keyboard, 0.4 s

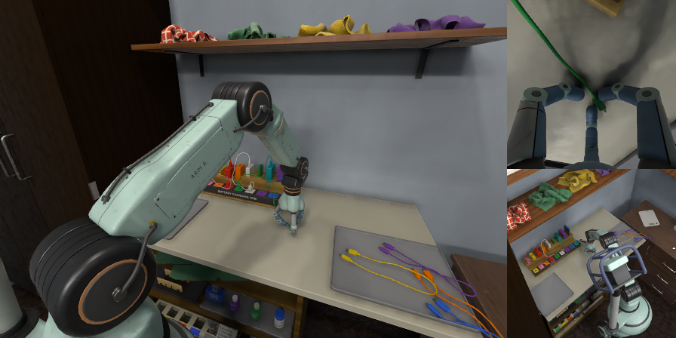R 137 548 712, 0 100 -1, 89 0 -46, 24, tips 0 -20 133, 17 10 133, -17 10 132. Base. Camera 551, 0 40 92, 100 0 0

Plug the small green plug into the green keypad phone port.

> f4
